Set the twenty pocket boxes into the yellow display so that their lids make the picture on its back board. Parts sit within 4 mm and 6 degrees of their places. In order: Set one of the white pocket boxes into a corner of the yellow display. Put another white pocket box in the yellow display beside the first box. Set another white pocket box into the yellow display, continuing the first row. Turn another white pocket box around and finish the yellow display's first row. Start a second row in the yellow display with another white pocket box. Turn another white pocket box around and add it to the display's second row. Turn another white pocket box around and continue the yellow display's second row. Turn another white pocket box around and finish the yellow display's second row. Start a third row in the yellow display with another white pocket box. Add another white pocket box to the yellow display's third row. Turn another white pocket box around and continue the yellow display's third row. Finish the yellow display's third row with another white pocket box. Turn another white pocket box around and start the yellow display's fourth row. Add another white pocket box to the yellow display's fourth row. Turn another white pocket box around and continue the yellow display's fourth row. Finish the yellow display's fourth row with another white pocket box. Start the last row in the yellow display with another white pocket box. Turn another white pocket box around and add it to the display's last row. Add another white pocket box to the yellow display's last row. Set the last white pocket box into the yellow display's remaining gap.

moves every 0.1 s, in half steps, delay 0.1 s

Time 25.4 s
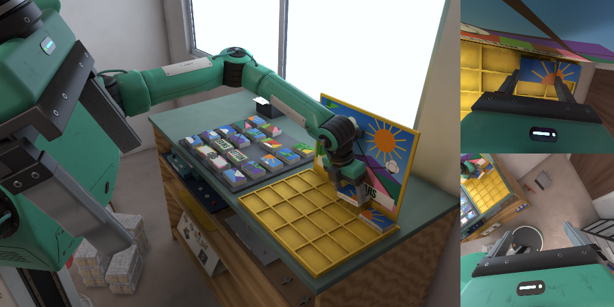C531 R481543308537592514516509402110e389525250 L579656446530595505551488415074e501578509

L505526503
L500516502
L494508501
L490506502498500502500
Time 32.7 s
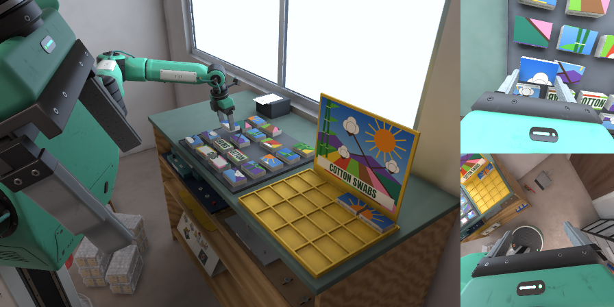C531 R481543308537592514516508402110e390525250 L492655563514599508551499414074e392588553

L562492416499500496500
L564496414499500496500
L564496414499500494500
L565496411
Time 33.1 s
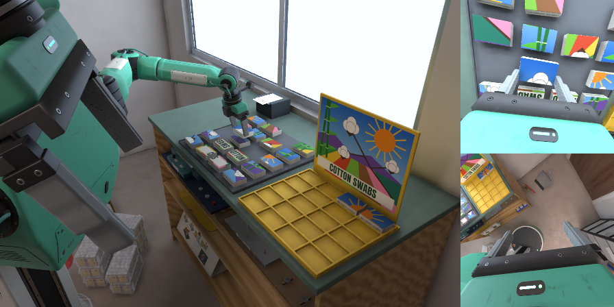C531 R481543308537592514516508402110e390525250 L506655546517598507551498414074e404587556

L564498414497500496500
L564498414497500494500
L564498414
L564496414499500496500
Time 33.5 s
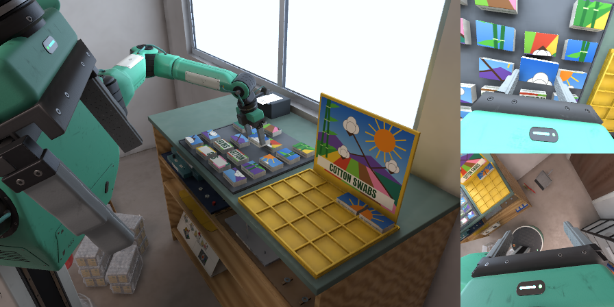C531 R481543308537592514516508402110e390525250 L519655528520598506551495414074e421584556

L566496413499500494500
L564496414
L564496414499500496500
Re500500500 L564496414499498494500e596484469
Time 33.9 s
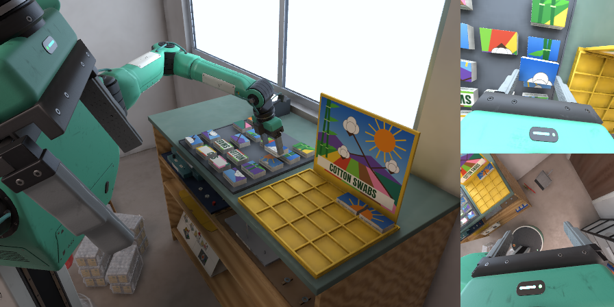C531 R481543308537592514516508402110e390525250 L533654509522597506551494414074e440582553

L564498414e597482462
L564496414497500494500e594482457
L564498414e591492453
L564496415499500494500e588494448
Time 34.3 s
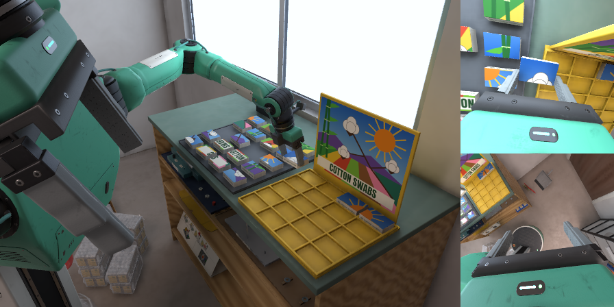C531 R481543308537592514516508402110e389525250 L547655491525597505551491415074e461579546

L564498414499500494500e587492442
L562498416499500494500e583496439
L557502421
L547508433499500496500
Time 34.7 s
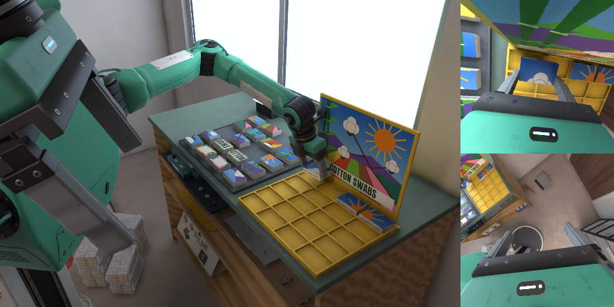C531 R481543308537592514516508402110e389525250 L561655473528596505551489415074e478577534

L532508454
L519504472
L508500488
L502498498498500498500
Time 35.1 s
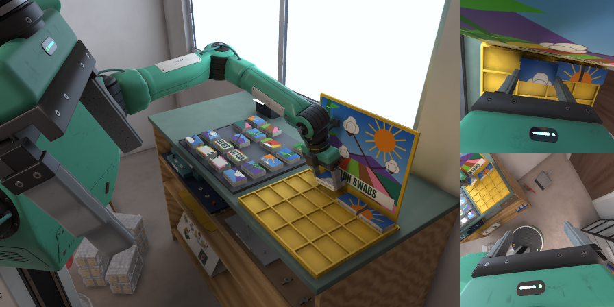C531 R481543308537592514516509402110e389525250 L568657465529596505551489415074e488578525

hold
hold
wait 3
L496498503
hold
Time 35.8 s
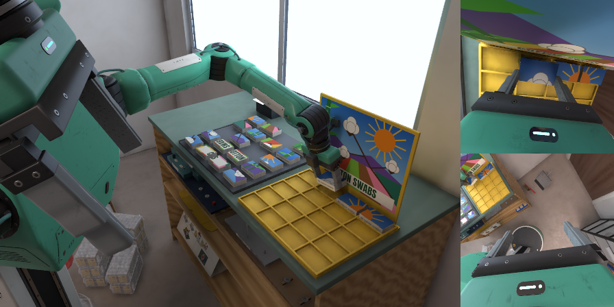C531 R481543308537592514516509402110e389525250 L568657464529596504551488415074e488579525

hold
hold
L503514504502500500500
L505528505502500502500
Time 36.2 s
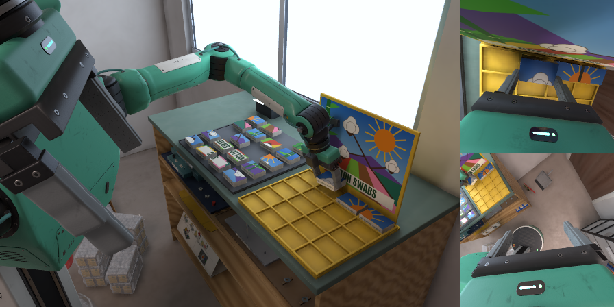C531 R481543308537592514516509402110e389525250 L568657465529596504551488415074e488579525

L503526504
L500514500
L494508501
L490506502
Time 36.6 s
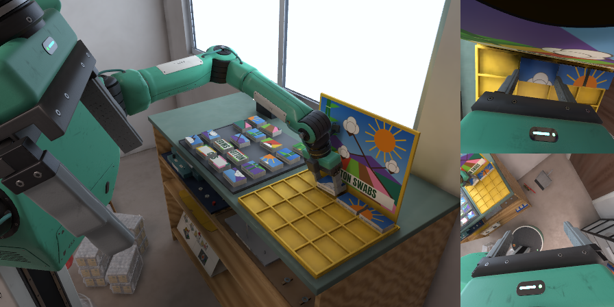C531 R481543308537592514516509402110e389525250 L569662465528596505551489415074e489581524

L494508503494502511500
L498510502487502521516
L500508502489502518500
hold
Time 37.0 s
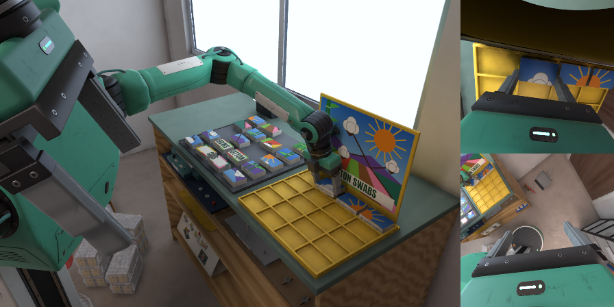C531 R481543308537592514516509402110e389525250 L568663465522598500551489415076e489582524

hold
L496494501
L496480503500498500500
L495466507500492500500
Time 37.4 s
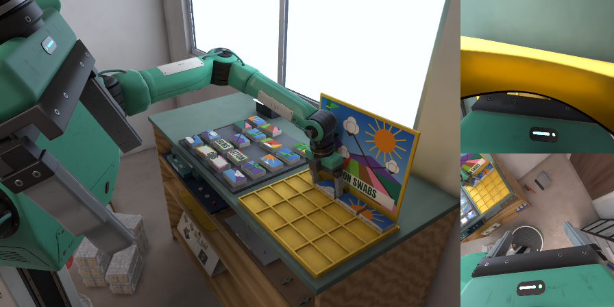C531 R481543308537592514516509402110e389525250 L568664466518598498551489415090e490582524

L489464518500476500500
L477470529502456500500e484478515
L458480538502434500500
L442488541500418502500
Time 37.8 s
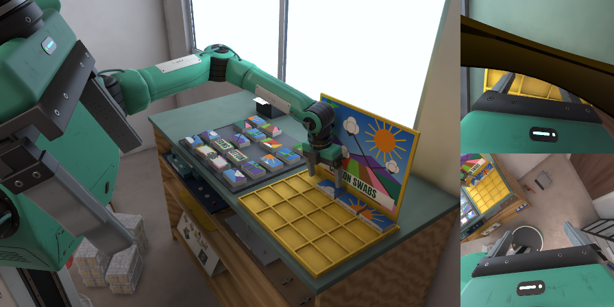C531 R481543308537592514516509402110e389525250 L566658469518598502565489425090e487579526

L432496539500410502500
L427498533500406502500
L424498530500406502500
L422498528501406504500e472498523
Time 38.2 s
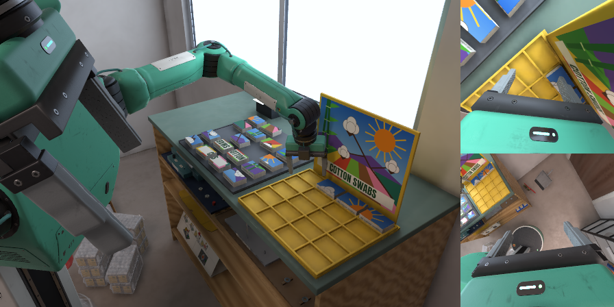C531 R481543308537592514516509402110e389525250 L553656477512598513597491478090e481578532

L421500526499406504500e473500521
L423500526498404502500e468504524
L424500528498404502500e459504530
L426498531498406502500e456506528
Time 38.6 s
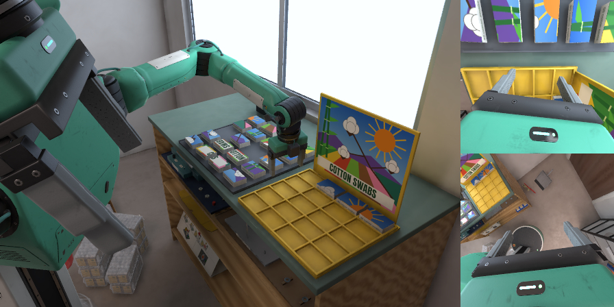C531 R481543308537592514516509402110e389525250 L537656483500599516589493545090e474578538

L434498540498406502500e449506531
L444498549498406502500e443508532
L470498558496404501500e446506528
L497500563496406501500e459502519
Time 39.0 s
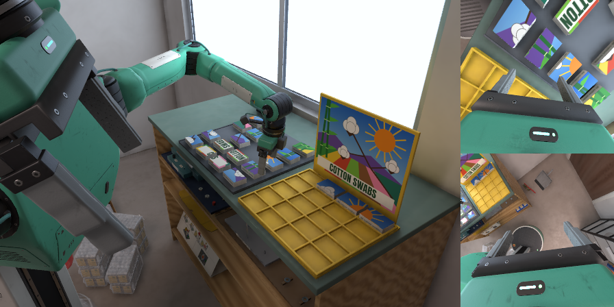C531 R481543308537592514516509402110e389525250 L523656491488599511540495592090e462580545

L523498561498406500500
L540498556498408500500
L550498550498418498500
L555498545498434498500
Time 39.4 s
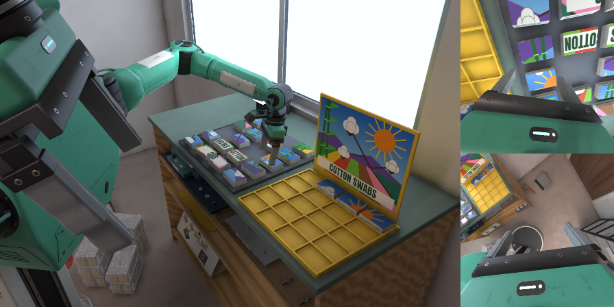C531 R481543308537592514516509402110e389525250 L526656504484599499472497596090e456580548

L558498542498462498500
L558500542498486498500
L555500537
L548502530
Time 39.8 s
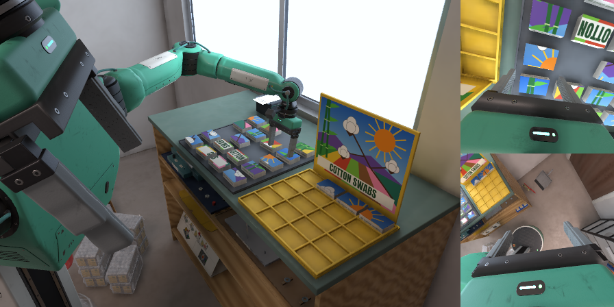C531 R481543308537592514516508402110e389525250 L539656513486599491443499582090e461581546

L534502520500502498500
L519502513
L507500505
hold
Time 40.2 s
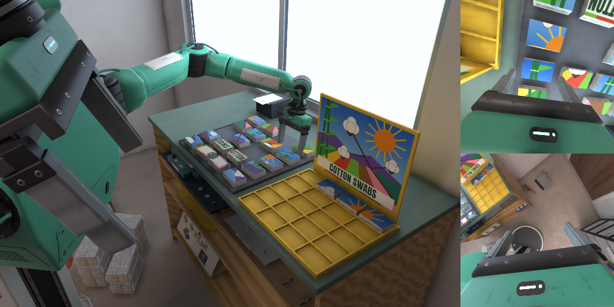C531 R481543308537592514516508402110e389525250 L547657518486599491444500583090e466581543

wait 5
L498496498
hold
hold
hold
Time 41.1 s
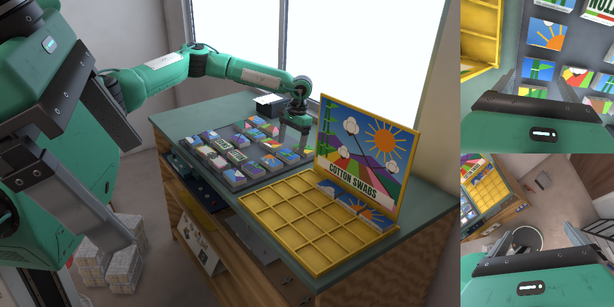C531 R481543308537592514516508402110e389525250 L547657518487599491444500583090e466581543

L498512502
L499528504
L498534502
L498528500500500498497
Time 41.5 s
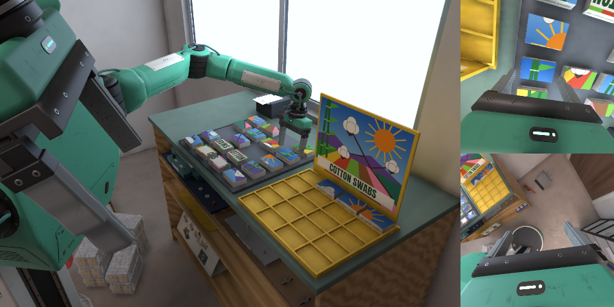C531 R481543308537592514516508402110e389525250 L547661519487599491444500583090e467582542

L498514500
L498502500500500500497
hold
L498498498500500500497
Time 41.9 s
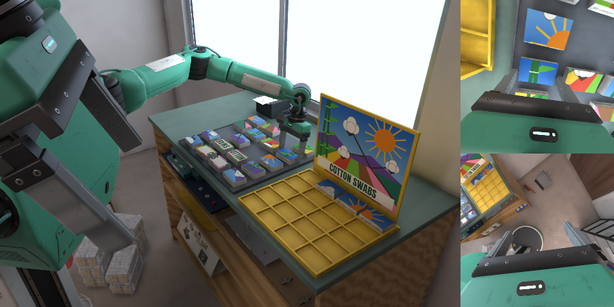C531 R481543308537592514516508402110e389525250 L547664519487599491444500583084e467583542

hold
L498498498500500500497
hold
L498496500502500500497
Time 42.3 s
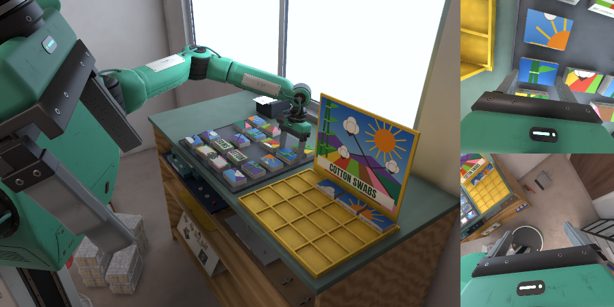C531 R481543308537592514516508402110e389525250 L547664519487599491444500583078e467583542

hold
L498498498500500500497
hold
L498494498500500498497
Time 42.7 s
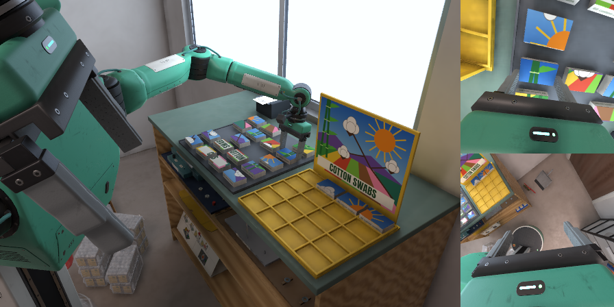C531 R481543308537592514516508402110e389525250 L547664519487599491444500583075e467583542

L498476498e500488502
L493458497500500500500
L482452489
L468460481500500502500
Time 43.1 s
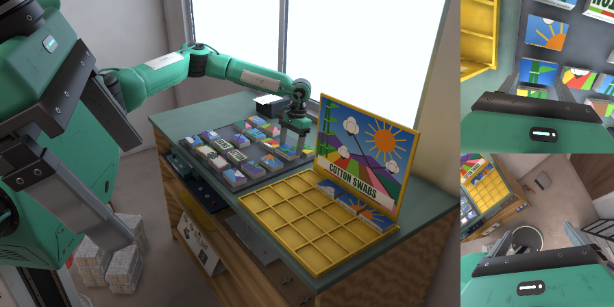C531 R481543308537592514516508402110e389525250 L547659519487599491444500583074e466581543

L454472472501498504500
L443486463501500504500
L438494460501510504500
L438496458501522504500
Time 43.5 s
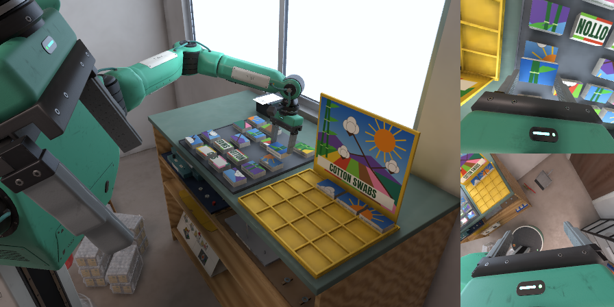C531 R481543308537592514516508402110e389525250 L537654512485599492444498583074e460580546

L439498456501550504500
L439498456501578506500
L443498453503592506500
Re502498502 L449498450503594504500e508494497
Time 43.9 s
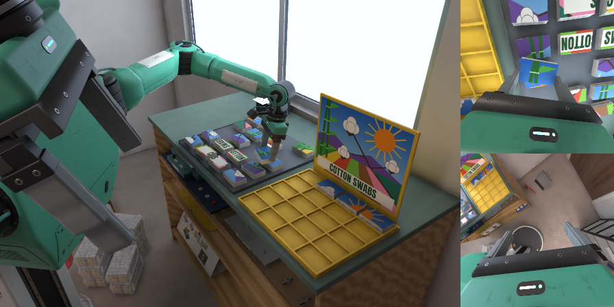C531 R481543308537592514516508402110e389525250 L524654503480598501484496599074e456581548

L454498447503594504500e513492494
L466496443504594501500e523496490
L485498438504594501500e539496481
L507498436504594501500e556492470
